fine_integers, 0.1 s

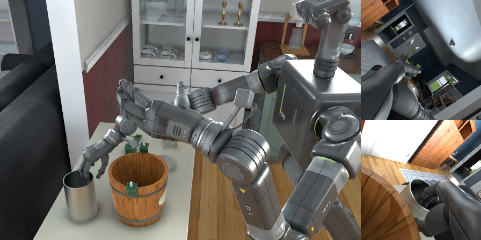R 714 -87 147, 22 14 -96, 81 52 26, 26, tips 15 26 124, 24 67 125, 6 66 126, -10 40 66, -21 39 60. L 504 303 679, 25 -96 16, -96 -27 -11, 96, tips 15 12 123, 21 -106 124, 4 -106 125, -13 -107 122, -28 -104 102. Base. Camera 517 924 964, -9 -86 -50, -100 9 4
71351,-8684,14730,14417,26204,3491,2574,1529,2593,12400,2369,6708,12547,627,6628,12550,-973,3984,6624,-2145,3893,6002,50421,30333,67891,12225,-10555,15627,9600,1501,1196,12309,2112,-10564,12424,398,-10618,12530,-1256,-10690,12154,-2815,-10437,10222,0,0,0

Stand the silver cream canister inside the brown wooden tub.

71368,-8702,14760,14419,26202,3485,1911,1520,2803,12398,2368,6227,12545,627,6147,12547,-977,3974,6618,-2127,3893,6010,50411,30330,67895,12228,-10568,15627,9600,1500,1194,12310,2112,-10562,12425,398,-10616,12531,-1257,-10691,12154,-2816,-10435,10223,-3,-6,1
